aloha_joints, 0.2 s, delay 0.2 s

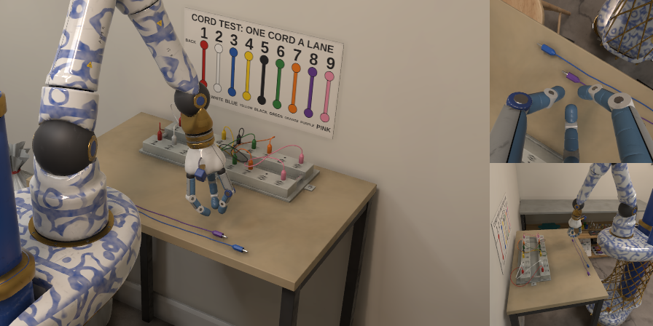R joints -19 28 -40 138 13 17 -115, 348 -151 69, -1 -25 -97, 6 97 -25, 21, tips 0 -19 146, 16 9 147, -16 9 147. Torso joints 528. Base. Camera -830 -803 940, 78 39 -49, 47 -88 5
[-0.328, 0.490, -0.690, 2.408, 0.219, 0.291, -2.008, 0.15, 0.000, -0.019, 0.146, 0.016, 0.009, 0.147, -0.016, 0.009, 0.147, 0.528, 0.000, 0.000, 0.000]

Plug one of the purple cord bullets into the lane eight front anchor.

[-0.244, 0.535, -0.615, 2.422, 0.240, 0.214, -2.038, 0.15, 0.000, -0.019, 0.146, 0.016, 0.009, 0.146, -0.016, 0.010, 0.146, 0.528, 0.000, 0.000, 0.000]
